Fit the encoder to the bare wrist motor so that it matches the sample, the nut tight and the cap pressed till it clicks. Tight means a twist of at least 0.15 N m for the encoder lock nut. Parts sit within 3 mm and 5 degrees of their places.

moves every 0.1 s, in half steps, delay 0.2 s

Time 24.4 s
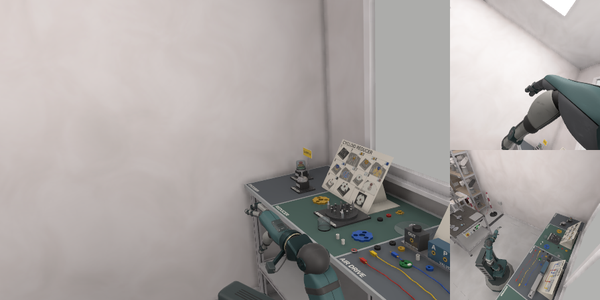C515 R509631509456554572482416552096t515488623i521606624m504606625e554711433

hold
R500496500
R500490500e500490500
R500480500e503478497
R500468500e503468495
R500460500e500460500
R500452500e496456509
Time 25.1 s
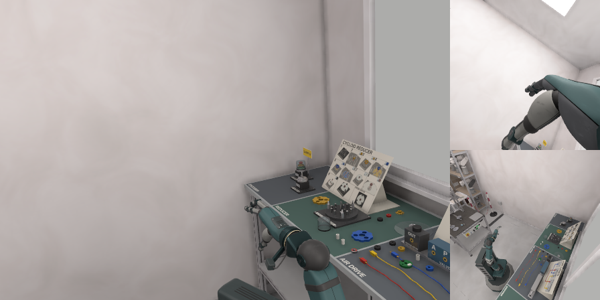C515 R509628509456554572482416552096t515488623i521606624m504606625e554709433

R500446500e490454518
R500450502e493454515
R500454500e497458503
R500456498e500458500
R500458500e500458500
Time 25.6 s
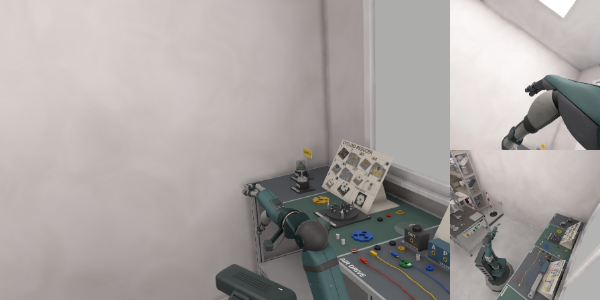C515 R509615509456554572482416552096t515488623i521606624m504606625e553698436

R500460500e501460496
R500458500e500458500
R500458500e500458498
R500458500e500458498
R500460500e503458495
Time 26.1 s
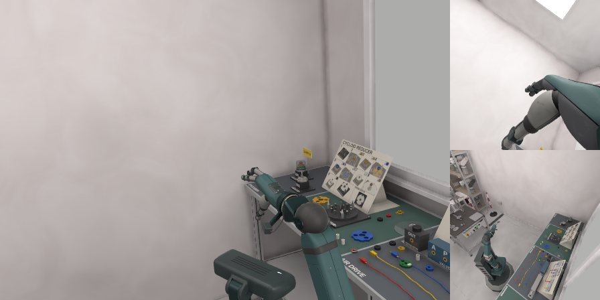C515 R509604509456554572482416552096t515488623i521606624m504606625e553686436

R500458500e500458498
R500456500e500458500
R500458500e500458498
R500460500e501458496
R500458498e500458500
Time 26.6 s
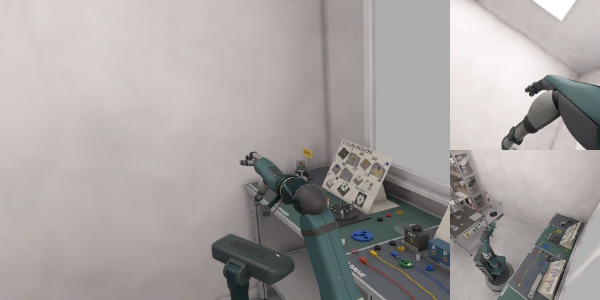C515 R509593509456554572482416552096t515488623i521606624m504606625e553675436

R500456500e500458500
R500458500e500458498
R500458500e500458498
R500460500e503458495
R500468500e510460482
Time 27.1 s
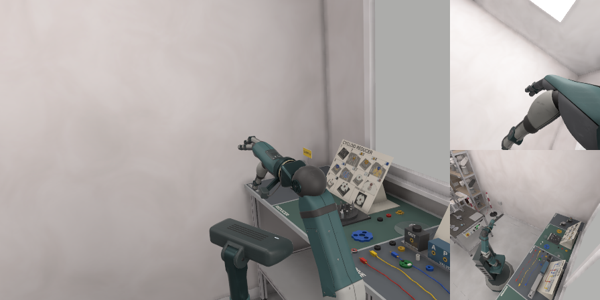C515 R509582509456554572482416552096t515488623i521606624m504606625e553664435

R502476498e511470480
R502486498e504484491
hold
hold
hold
